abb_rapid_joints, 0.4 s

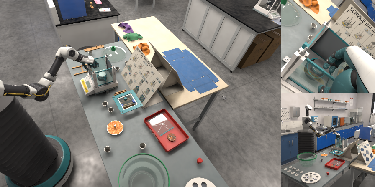R joints 34 3 84 -20 -83 31, 598 -322 206, 6 -4 -100, 81 -59 8, 35, tips 15 22 124, 24 72 125, 6 72 125, -10 41 66, -22 39 59. Torso joints 443. Base. Camera -201 -1007 1123, 61 21 -76, 39 -92 6
MoveAbsJ [34.1,3.4,83.6,-19.6,-82.6,31.3], vmax, fine, tool0;
g_MoveTo 34.6;
Set_thumb [14.8,22.2,124.4];
Set_index [23.8,71.8,125.3];
Set_middle [6.0,71.9,125.3];
Set_ring [-10.3,40.6,65.8];
Set_little [-21.8,38.9,59.5];
Set_torso [442.8];
Set_base [0.0,0.0,0.0];

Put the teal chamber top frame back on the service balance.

MoveAbsJ [38.6,3.1,84.0,-20.9,-89.1,32.7], vmax, fine, tool0;
g_MoveTo 82.1;
Set_thumb [14.8,-1.7,124.3];
Set_index [23.8,95.4,125.1];
Set_middle [6.0,95.5,125.2];
Set_ring [-10.4,40.1,65.9];
Set_little [-21.5,39.0,59.5];
Set_base [-0.1,0.1,0.0];
